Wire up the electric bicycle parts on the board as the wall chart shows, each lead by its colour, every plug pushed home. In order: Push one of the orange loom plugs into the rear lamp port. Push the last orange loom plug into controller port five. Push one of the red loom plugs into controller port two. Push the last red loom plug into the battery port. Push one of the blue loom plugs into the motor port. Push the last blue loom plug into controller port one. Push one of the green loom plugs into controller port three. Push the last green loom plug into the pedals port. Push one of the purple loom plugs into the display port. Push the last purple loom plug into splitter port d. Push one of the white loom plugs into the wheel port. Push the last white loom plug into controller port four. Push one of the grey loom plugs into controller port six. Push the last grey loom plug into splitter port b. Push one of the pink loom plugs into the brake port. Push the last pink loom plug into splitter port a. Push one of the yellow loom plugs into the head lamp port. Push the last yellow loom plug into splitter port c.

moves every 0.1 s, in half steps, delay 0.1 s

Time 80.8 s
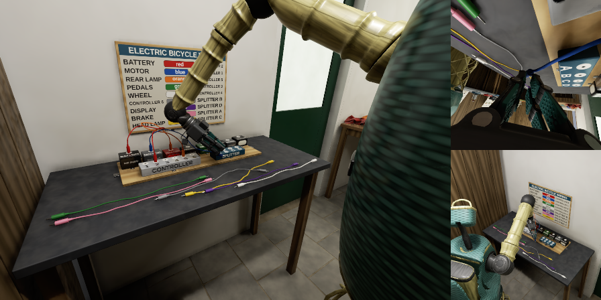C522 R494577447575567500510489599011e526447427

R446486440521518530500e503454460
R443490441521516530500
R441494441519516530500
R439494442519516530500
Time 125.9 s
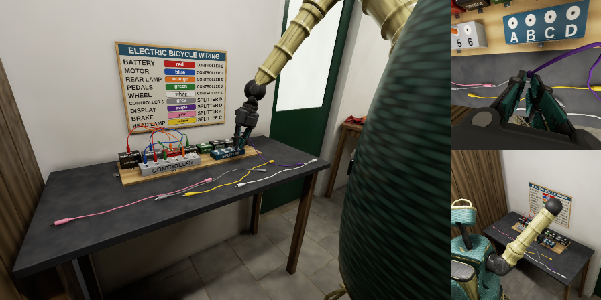C522 R518574454478597494595522521011e598419447

R488508545532476491500
R480508545532476491500
R472508544532476491500
R460510554527480495500
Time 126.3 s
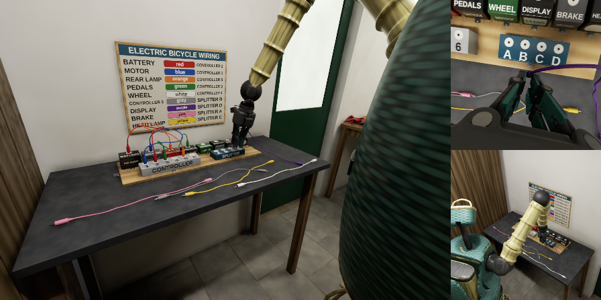C522 R516575464484598513590510542011e576412434

R446510574519486495500
R441508589511492498500
R443506593e524550569
R451504583
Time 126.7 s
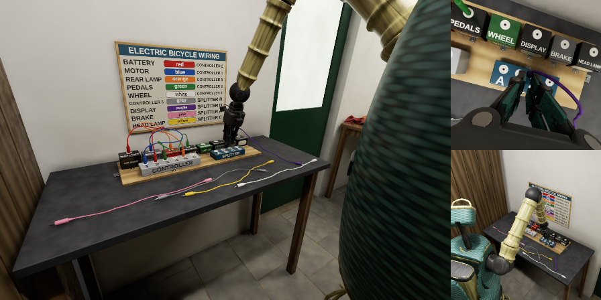C522 R506577480486596525585499552011e562417430

R458502568
R465500549
R476500532
R489500518
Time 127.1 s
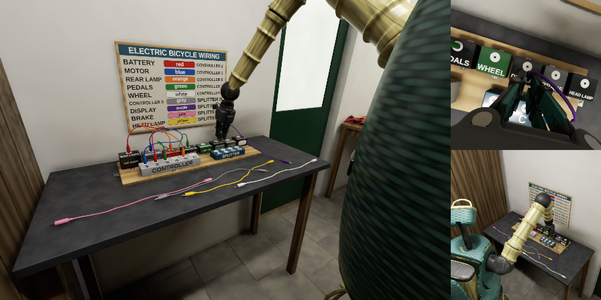C522 R497577495485596525585500552011e568426443

hold
hold
hold
hold
